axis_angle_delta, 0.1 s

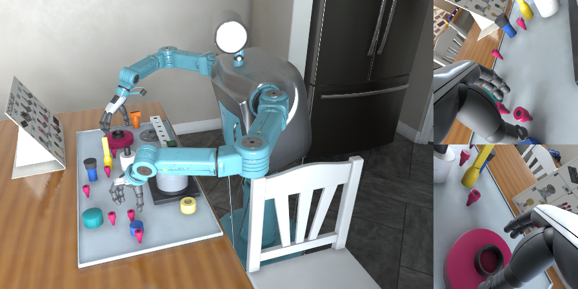R 570 -274 80, 0 0 -100, 90 44 0, 89, tips 15 -5 124, 22 99 126, 4 99 126. L 621 276 81, 0 0 -100, -58 81 0, 61, tips 15 -9 125, 21 -85 125, 4 -85 126. Base. Camera 728 1234 804, -33 -81 -49, -92 38 0

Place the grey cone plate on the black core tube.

right position: 0.1 0.1 -0.8; rotation: -0.22 -0.97 0.10 0.1; gripper: 8.3; thumb: 0.0 0.7 0.0; index: 0.0 -0.5 -0.1; middle: 0.0 -0.5 -0.1
left position: 0.0 0.0 0.0; gripper: 6.1; thumb: 0.0 0.0 0.0; index: 0.0 0.0 0.0; middle: 0.0 0.0 0.0
base: 0.0 0.0 0.0
